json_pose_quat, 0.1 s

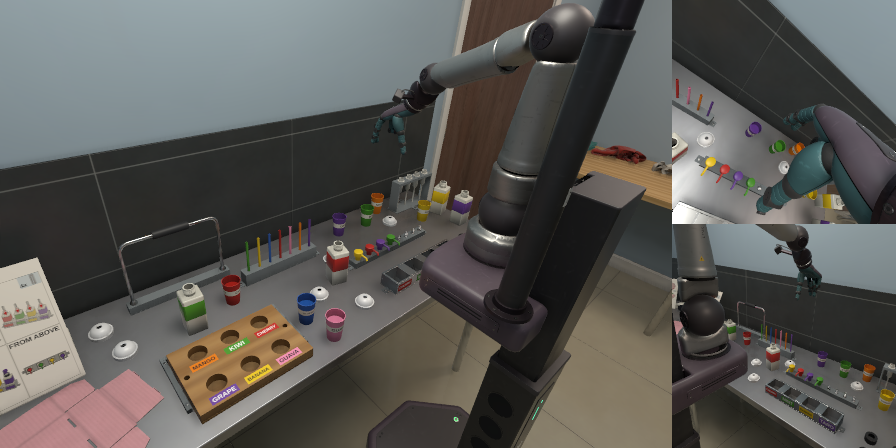R 486 -70 441, 0 0 -100, 100 0 0, 96, tips 15 -12 123, 23 106 124, 6 106 125, -10 40 66, -21 39 60. Base. Camera -256 782 828, 64 -57 -52, -64 -77 5
{"arm": {"position": [0.486, -0.070, 0.441], "rotation": [0.000, -0.707, -0.707, 0.001], "gripper": 0.096, "thumb": [0.015, -0.012, 0.123], "index": [0.023, 0.106, 0.124], "middle": [0.006, 0.106, 0.125], "ring": [-0.010, 0.040, 0.066], "little": [-0.021, 0.039, 0.060]}, "base": [0.000, 0.000, 0.000]}

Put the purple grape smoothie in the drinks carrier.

{"arm": {"position": [0.490, -0.070, 0.434], "thumb": [0.015, -0.008, 0.124], "index": [0.023, 0.100, 0.125], "middle": [0.006, 0.101, 0.125], "little": [-0.020, 0.038, 0.060]}}
